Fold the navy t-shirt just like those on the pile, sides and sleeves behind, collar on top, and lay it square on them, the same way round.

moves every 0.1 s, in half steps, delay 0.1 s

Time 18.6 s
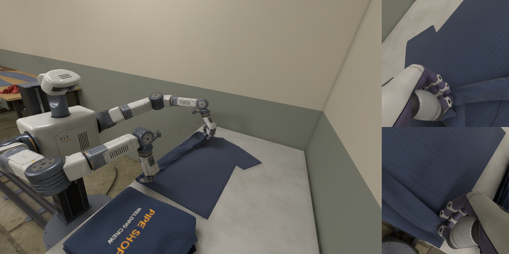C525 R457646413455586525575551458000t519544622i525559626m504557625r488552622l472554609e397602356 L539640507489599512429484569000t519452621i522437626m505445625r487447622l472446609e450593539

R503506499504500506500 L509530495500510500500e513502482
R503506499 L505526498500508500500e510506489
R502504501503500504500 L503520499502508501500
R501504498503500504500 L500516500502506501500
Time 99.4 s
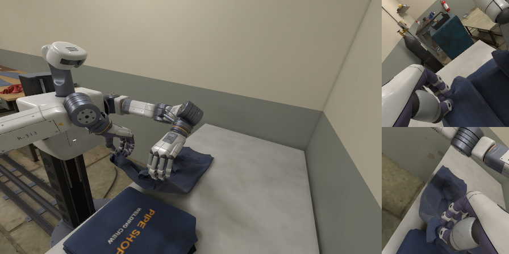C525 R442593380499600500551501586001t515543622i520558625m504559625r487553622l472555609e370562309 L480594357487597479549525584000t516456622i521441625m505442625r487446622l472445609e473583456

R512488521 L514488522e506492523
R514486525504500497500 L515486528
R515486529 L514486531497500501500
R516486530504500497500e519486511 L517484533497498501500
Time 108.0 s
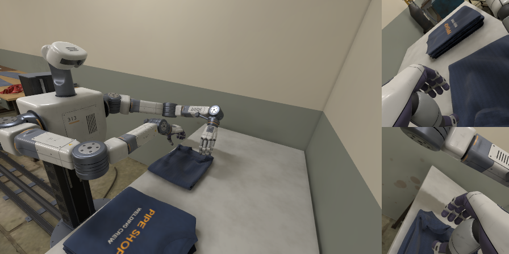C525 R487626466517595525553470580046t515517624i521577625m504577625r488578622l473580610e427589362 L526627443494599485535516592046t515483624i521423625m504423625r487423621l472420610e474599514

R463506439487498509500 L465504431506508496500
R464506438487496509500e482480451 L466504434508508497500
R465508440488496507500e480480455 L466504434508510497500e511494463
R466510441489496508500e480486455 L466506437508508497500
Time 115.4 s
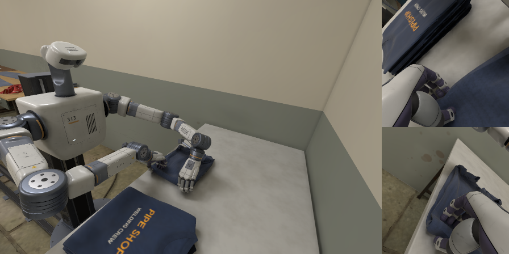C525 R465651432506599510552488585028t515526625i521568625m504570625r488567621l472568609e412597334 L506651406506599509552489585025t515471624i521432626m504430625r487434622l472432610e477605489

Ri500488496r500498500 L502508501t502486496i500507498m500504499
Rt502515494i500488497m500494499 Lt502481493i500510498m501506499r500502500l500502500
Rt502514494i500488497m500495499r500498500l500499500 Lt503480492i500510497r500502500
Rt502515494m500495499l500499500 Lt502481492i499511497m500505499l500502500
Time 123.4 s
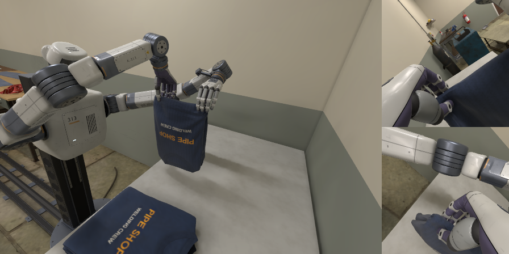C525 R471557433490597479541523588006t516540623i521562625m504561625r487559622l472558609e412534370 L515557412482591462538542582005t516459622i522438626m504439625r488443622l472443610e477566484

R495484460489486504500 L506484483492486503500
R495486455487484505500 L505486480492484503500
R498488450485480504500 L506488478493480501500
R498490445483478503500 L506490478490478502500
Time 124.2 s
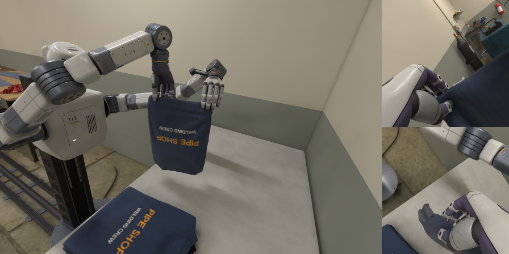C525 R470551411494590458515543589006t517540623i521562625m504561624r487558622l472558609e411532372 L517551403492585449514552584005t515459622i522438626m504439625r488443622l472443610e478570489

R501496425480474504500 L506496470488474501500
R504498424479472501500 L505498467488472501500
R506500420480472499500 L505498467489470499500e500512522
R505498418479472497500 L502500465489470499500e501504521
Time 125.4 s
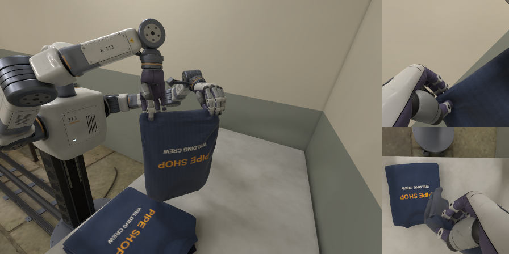C525 R476550362530567432473574562006t519540623i521561625m504560624r487558622l472558609e403530356 L519550381527573437471569567005t514458622i522438626m504439625r487443622l472443610e478573497

R518504413487474491500e475508452 L496500454494472495500
R518502413487474491500e476510453 L494502453494472495500
R517502415487474491500e476510455 L494502453494472495500
R518502418487474489500 L494500453493474496500
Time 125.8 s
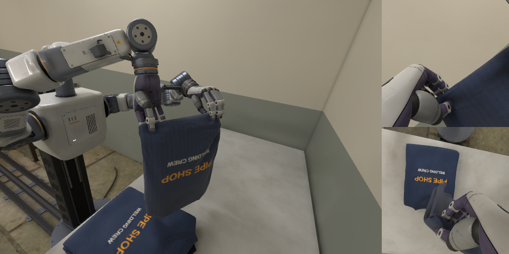C525 R479550347543560433468580551005t519540623i521561625m504560624r487558622l472558609e398531347 L519550374539570440463572559005t514458622i522439626m504439625r487443622l472443610e478570491

R521504421487474491500 L496502454493474496500
R524502425488476492500 L498502454494474495500
R525502430488476492500 L499502457495474496500
R525502432489478490500 L499500457495476496500e491494442
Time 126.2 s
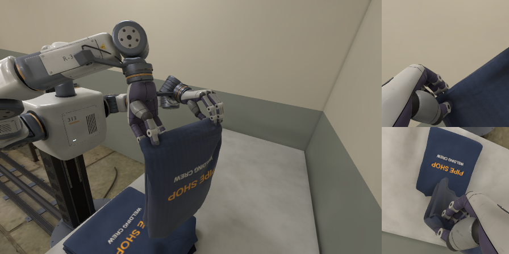C525 R484551330559551438464586537005t519540623i521561625m504560624r487558622l472558609e395534340 L518551364552566445455575548005t513458622i522439625m504438625r487443622l472443610e478571480

R525502436491480491500 L501500458495480496500
R525504439494482490500 L501500461496482494500
R528504443494482490500 L505504462498482495500
R529504445494482490500 L507504463497482496500
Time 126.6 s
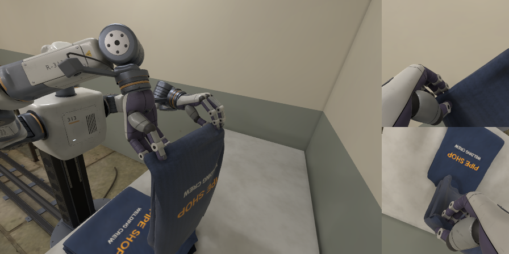C525 R489551318570544444466590528005t519540623i521561625m504560624r487558622l472558609e393537335 L519551356561563451451578539005t513458622i522439625m504438625r487443622l472443610e476570469

R527504449495484493500 L507504463497484496500
R524504452495486493500 L507504468497486496500
R523504458495488493500 L506504470497486496500
R524504460495488493500 L507504472497486496500
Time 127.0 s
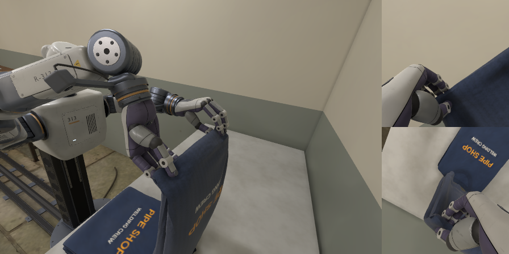C525 R495552308578539451467592521005t519540623i521561625m504560624r487558622l472558609e394541332 L520552349567561457449579533005t513458622i522439625m504438625r487443622l472443610e473570458

R524502465496488494500 L507502472497488496500
R521504466496490494500 L508502475499490497500
R519502471496492494500 L506502478499492497500
R517502475497492496500 L504502482499492497500
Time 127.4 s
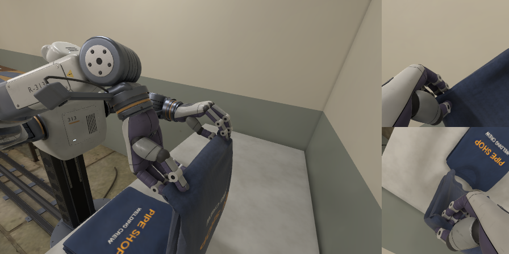C525 R499552302583534455470594516005t520540623i521561625m504560624r487558622l472558609e396544332 L522552344571559461448581528005t513458622i522439625m504438625r487443622l472443610e469570450

R514502480497492496500 L503502484499492497500e484490479
R512502484497494496500 L503502486498494499500e486486484
R509500487 L503500490498496499500e489484486
R507500490499498497500 L502500492498496499500e490488493
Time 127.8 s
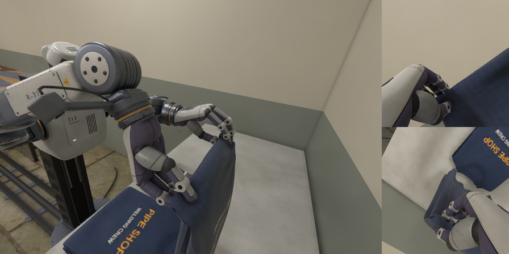C525 R502553298585532459471595514005t520540623i521561625m504560624r487558622l472558609e398546332 L523553341573558464448581526005t513458622i522439625m504438625r487443622l472443610e466569445

R504500495 Le494488495
hold
hold
hold
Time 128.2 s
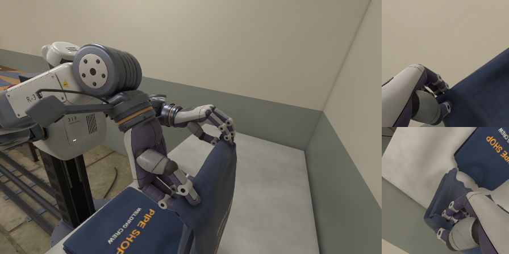C525 R503553297586531459472595513005t520540623i521561625m504560624r487558622l472558609e399546333 L523553340574557465448582524005t513458622i522439625m504438625r487443622l472443610e465566444

hold
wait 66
R497504501 L497502501
R495508502 L496506503e502494510
R492512503 L495512506
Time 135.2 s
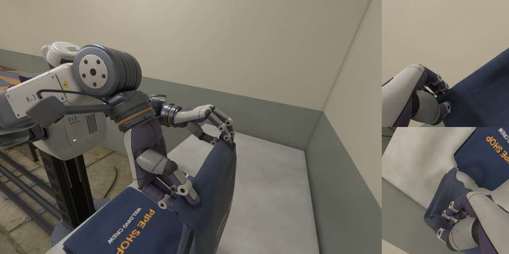C525 R503553297586531459472595513005t520540623i521561625m504560624r487558622l472558609e399546333 L523553340574558465448582524005t513458622i522439625m504438625r487443622l472443610e465566444

R491512505499500502500 L492514507
R488514507 L489516508
R487516509 L489518508
R483518507502500501500 L487518509
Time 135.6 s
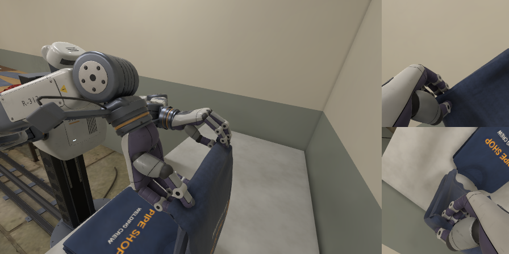C525 R501556298586532459471595513005t520540623i521561625m504560624r487558622l472558609e396547330 L521556342574557465448582524005t513458622i522439625m504438625r487443622l472443610e466567446

R479520507 L481520511
R475522510501500503500e468500475 L478520514
R471522515501498503500e463496475 L473522514502500501500
R465522516e462500473 L468522515
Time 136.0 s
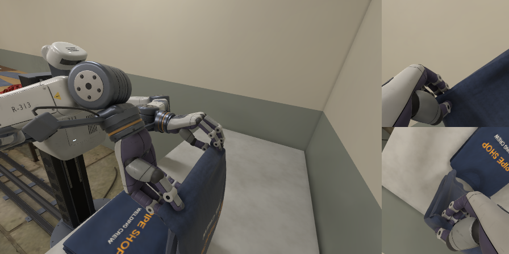C525 R497560300585533459470594514005t520540623i521561625m504560624r487558622l472558609e391548325 L518560343574557465448582525005t513458622i522439625m504438625r487443622l472443610e468569449

R461522516503500504500 L463524517
R460524518 L460526518501500503500
R460526518502500505500 L460528518
R460528518502500505500 L461528521501500503500e509508518
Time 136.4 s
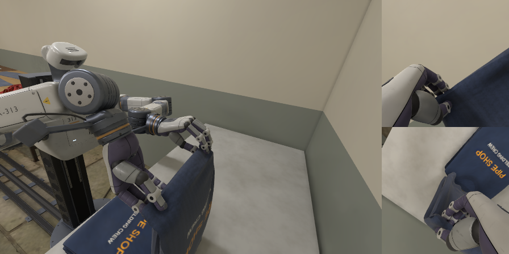C525 R491564303585535460469594515005t520540623i521561625m504560624r487558622l472558609e383549320 L511564346573558465448581525005t513458622i522439625m504438625r487443622l472443610e470571452

R460530518502500505500 L459530520501500503500e507506512
R460530518502500505500 L462530519503500504500
R460532518504500506500 L460532518
R461532516504500506500 L460534518503500504500
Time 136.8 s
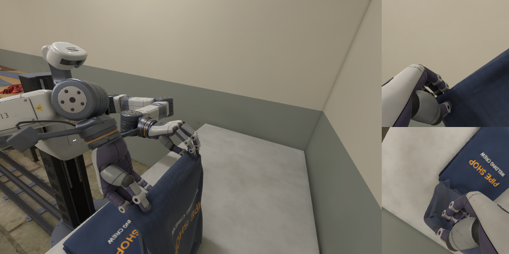C525 R482571307583538460465592516005t520540623i521561625m504560624r487558622l472558609e377550316 L503570351572560465446580526005t513458622i522439625m504438625r487443622l472443610e472573455

R461534516504500506500 L462534519502498505500
R463532515 L465532516
R463532515502500505500e470506488 L465532516e504508506
R465532516502500505500 L465534516501500503500
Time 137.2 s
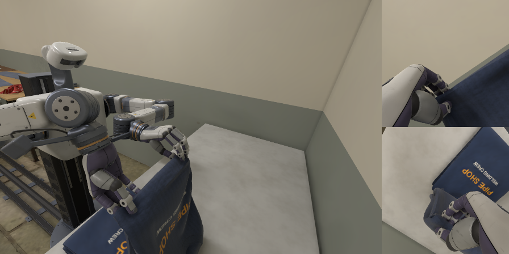C525 R475577310582542461462591518005t520540623i521561625m504560624r487558622l472558609e371553312 L496577354571562466444578527005t513458622i522439625m504438625r487443622l472443610e473576457

R465530516502500505500 L465532516503500504500
R468530515503500504500 L468532515
R470530512503500504500 L471528515501500503500
R474528512503500504500 L473528514501500503500
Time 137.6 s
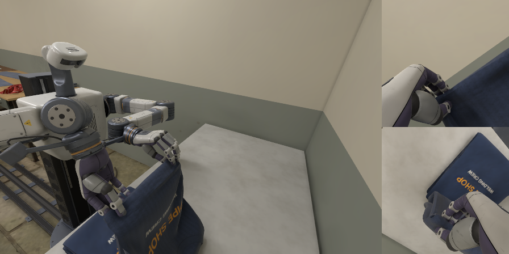C525 R468583313581545462460589519005t520540623i521561625m504560624r487558622l472558609e366554310 L489583357570563467443577528005t513458622i522439625m504438625r487443622l472443610e473578457

R474526512502500505500 L474526512501500503500
R477522511 L477524511501498503500
R480520508501500503500 L480520510501500503500
R481518506501500503500 L483518507e500502500
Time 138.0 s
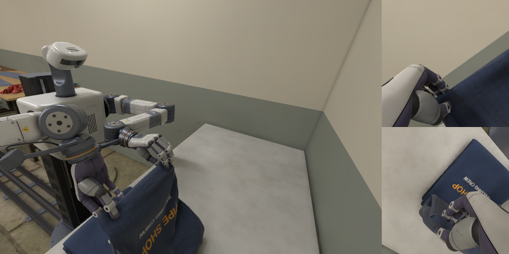C525 R463588316580547462457588520005t520540623i521561625m504560624r487558622l472558609e363557308 L484588360569565467441576528005t513458622i522439625m504438625r487443622l472443610e474581458

R486516506 L486516506
R491510505 L491510505
hold
hold
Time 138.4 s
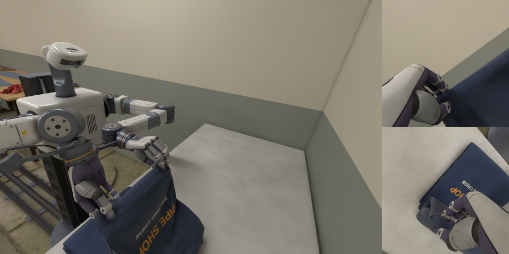C525 R461591317579548462456588520005t520540623i521561625m504560624r487558622l472558609e361558308 L482591361568565467441576528005t513458622i522439625m504438625r487443622l472443610e474582458

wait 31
R495504502502500501500 L496504503
R491508505 L491508505501498503500
R486514506501500503500 L486514506
R483516507 L483514507
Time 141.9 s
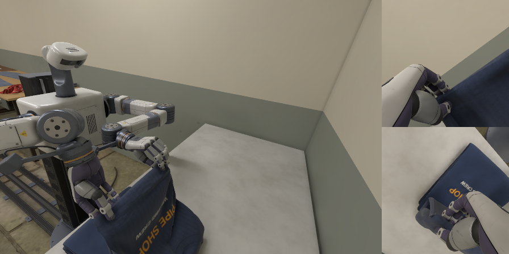C525 R460592317579549463456587521005t520540623i521561625m504560624r487558622l472558609e360558307 L481592361568566467441575528005t513458622i522439625m504438625r487443622l472443610e474582458

R480518508501500503500e487498498 L482518509502500501500
R480520510503500504500 L480520510
R477522511502500505500 L477524511501500503500
R474526512502500505500 L474526512
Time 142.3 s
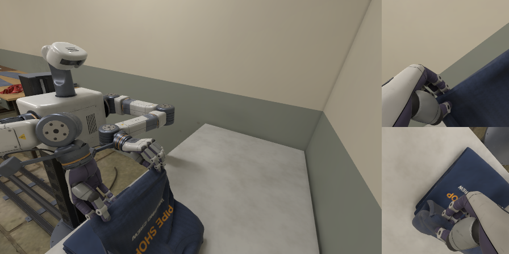C525 R457595319578550463454586521005t520540623i521561625m504560624r487558622l472558609e358559307 L478595363567567468440575529005t513458622i522439625m504438625r487443622l472443610e474584457

R471528513502500505500 L471530513501500503500
R471530513503500504500 L469530514503500504500
R469532514502500505500i499484494 L468532515502498505500e498512495
R468534515504500506500 L468534515502498505500
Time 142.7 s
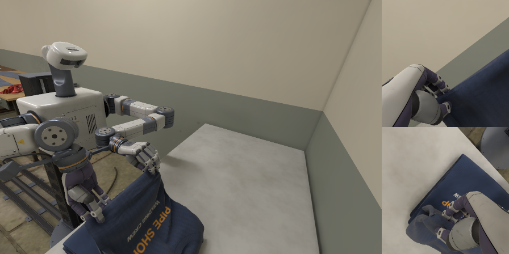C525 R452601321576553464452585523005t520541623i521561625m504560624r487558622l472558609e355561306 L472600365566568468439573530005t513459622i522439625m504438625r487443622l472443610e473587456

R465536516504500506500 L468536515
R465538516504500506500 L465538516503500504500
R465536516502500505500 L463538515503500504500
R465538516504500506500 L463538515503498504500
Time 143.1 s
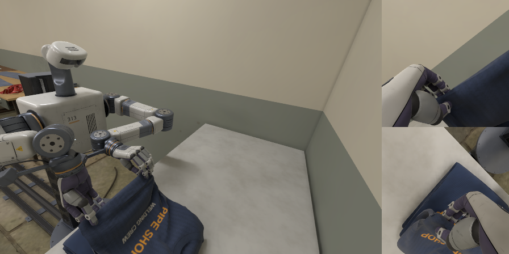C525 R446607324575556465449583524005t520541623i520561625m504560624r487558622l472558609e351563305 L467606368565570469437572530005t513459622i522439625m504438625r487443622l472443610e472591455

R465538516504500506500 L465540516503498504500m500508497
R463540515504500506500 L463540515502500505500e492508485
R465540516504500506500 L462540515e494440475
R465540516504500506500 L464538514502500505500i498516494e485388462
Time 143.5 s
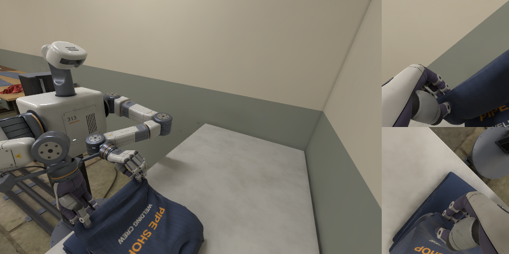C525 R438615328572560466446580526005t520541623i520561625m504560624r487558622l472558609e348567304 L459615371563572471435569531005t512459622i522439625m504438625r487443622l472443610e471595453

R466538515504500506500 L468536515e480386459
R466538515504500506500 L470538516503498504500e475422461
R469538514503500508500 L470538516503498504500t506478490r500502500e472450462
R473534514 L473534514502500505500e474462467
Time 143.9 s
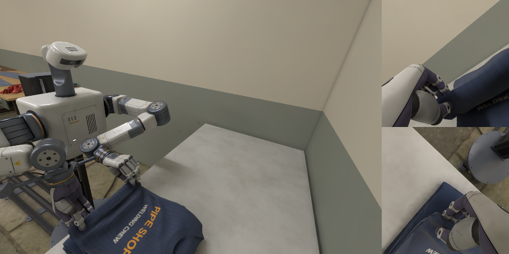C525 R432623331570564467443577528005t520541623i520562625m504560624r487558622l472558609e345570303 L452623374561574471433568531005t512459622i520440625m504439625r487443622l472443610e467577445

R476530513502500505500 L474530512502500505500e475476470
R477526511502500505500 L477526511e479482474
R480524510504500506500 L480524510503500504500e480490477
R481522506 L483522507e483492480
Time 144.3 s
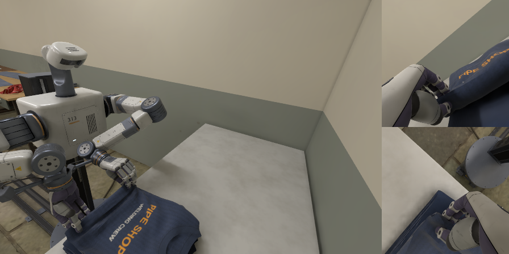C525 R427629333567567468440575529005t520541623i520562625m504560624r487558622l472558609e343572303 L448629377559575472432566532005t512459622i520440625m504439625r487443622l472443610e462571439

R487518505503500504500 L486518506e487496485
R488516505 L488516505e487498485
R491512505501500503500 L490512506501498503500e492498489
R492510503501500503500 L492510503e492498489
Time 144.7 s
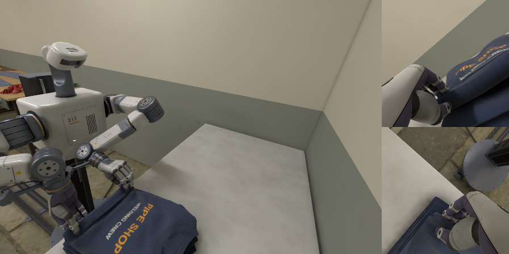C525 R424633335566569469438573530005t520541623i520562625m504560624r487558622l472558609e342573303 L445633378559576473431565533005t512459622i520440625m504439625r487443622l472443610e460570436

L495506502e495500493
R497502501 Le500500500
hold
hold
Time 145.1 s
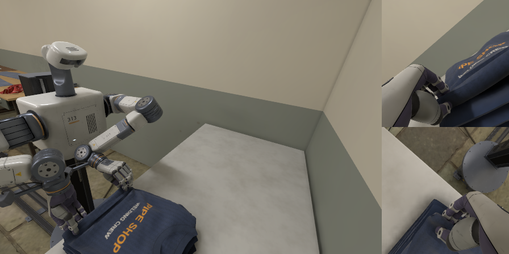C525 R423634335565570469437572530005t520541623i520562626m504560624r487558622l472558609e342574303 L444634379558577473430564532005t512459622i520440625m504439625r487443623l472443610e458570434

hold
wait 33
R500502500 L500502500
R501504498 L502506501
R501506498e504492502 L503510499
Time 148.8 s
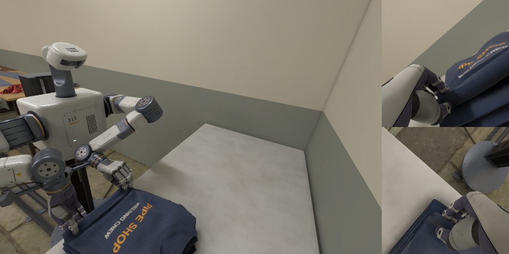C525 R423634335565570469437572530005t520541623i520562626m504560624r487558622l472558609e342574303 L444634379558577473430564532005t512459622i520440625m504439625r487443623l472443610e459570435

R503506499e504494500 L503510499e505512503
L503508499
Rt499521490 L503506499500500500500t506478490
R504502497t498514494i500488496m500497499r500500499l500501500 Lt505485494i500511496m500505498r500500499l500498500
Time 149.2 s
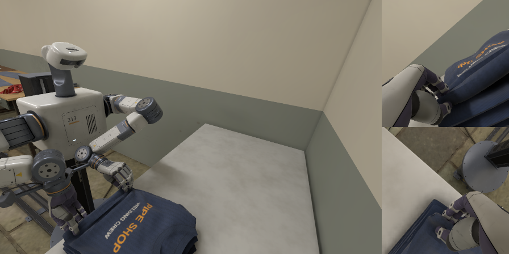C525 R423635335565570469437572530005t520541623i520562626m504560624r487557622l472558609e342573303 L444636379558577473430564532005t512460622i520440625m504439625r487443623l472443610e459572435

R504498495t496499499i500497498m500502500r500505500l500507500 L505500498t503500499i500502499m500500499r500495499l500493500e505506504
R506496496t495488502i501504500m500506501r500509500l501509500 L508498497t503512502i501495500m500496500r500491499l499490500e509508509
R506496496t495487502l500508500 L508496497t502512501l501493500e509510509
R506496496t497484502i501509501m500509501r500509499l500508500 L506496496t502516502i500490501m500492501r500491500l501492500e507508508
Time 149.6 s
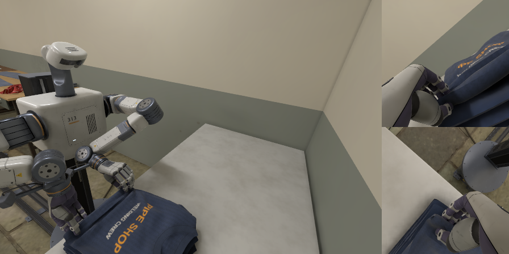C525 R423635335565570470437572530008t518539623i520562625m504561624r487560622l472562609e343573303 L444635378558577473431564533008t513462623i521440625m504438625r487440622l472439610e460572435

R506496496t499490500i500505500m500508501r500505500 L506494496t501512501r500495500e507504508
R505496498t500493500i500506500m500512501r500506500l500507500 L506496496t501514500i500493500m500493500r500494500l500492500e507506508
R507494499t501498500l500504500 L506496496t500513500e507508508
R505494498t501496500i500505500m501511500r500506500l500506500 L505498498t500514500i500495500m500495500r500495500l500494499e507510508
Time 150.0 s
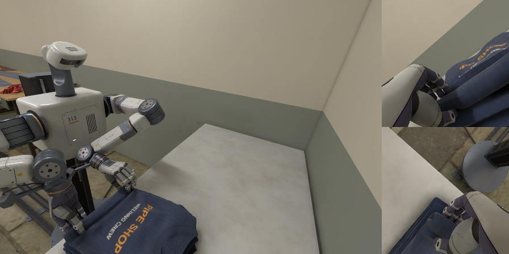C525 R425634334565570469437572530033t514522624i521570625m504571625r487570622l472572609e343572303 L446634378558577473430564532032t516476624i521429626m504429626r487430622l473428610e461573437

R506494496t500496500i500505500m501509499r500505500l500505500 L505498498t500514500i500495500m500495500r500494500l500494499e505510507
R504494495t500494500i500506500m501509499r500506500l500506500 L505498498t500514500i500495500m500495500r500494500l500494500e505510507
R505496498t500495500i500505500m500507499r500504500l500505500 L505498498t500514500i500496500m500495500r500495500l500495500e507508508
R504496500t500496500m499500500r500503500 L504498497i500497500e505506504
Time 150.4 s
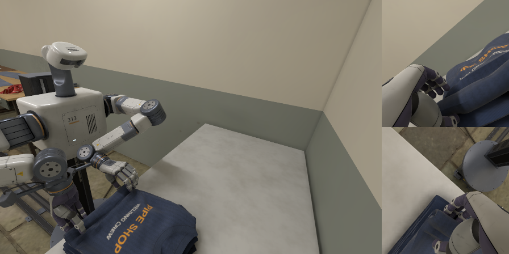C525 R426633334565570469437572530046t515518624i521576626m505582625r487577622l472579609e344572303 L447633377558577473430564532047t516485624i521424625m504423625r487423622l473421609e463575438

R503498499m499496501 L503500499t499510500e503504504
Rm499494501 L501502498t499507500
hold
Rm500498500 Lt499505500
